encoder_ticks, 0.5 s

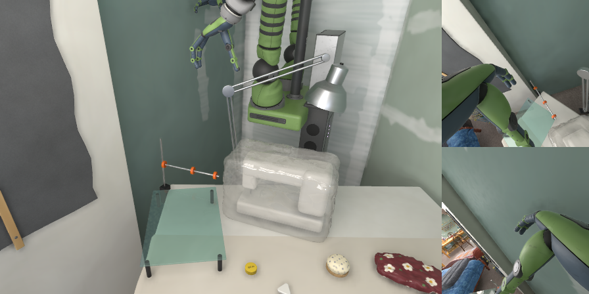R joints -30 -1 6 120 69 21 -28, 425 113 734, -18 86 -47, 95 28 15, 118, tips 15 -28 141, 23 110 144, 6 110 144. L joints 57 -14 -39 95 31 82 -100, 65 684 606, 0 -3 -100, -100 -6 0, 118, tips 15 27 141, 23 -110 144, 6 -110 144. Torso joints 586. Camera -396 1509 806, 42 -78 -47, -88 -48 0
1710,2035,2111,3413,2838,2284,1734,118,15,-28,141,23,110,144,6,110,144,2699,1891,1602,3124,2398,2984,909,118,15,27,141,23,-110,144,6,-110,144,586

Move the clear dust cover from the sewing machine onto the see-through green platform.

1689,2098,2126,3387,2702,2314,1901,118,15,-28,141,23,110,144,6,110,144,2744,1893,1586,3162,2409,2942,1042,118,15,27,141,23,-110,144,6,-110,144,586
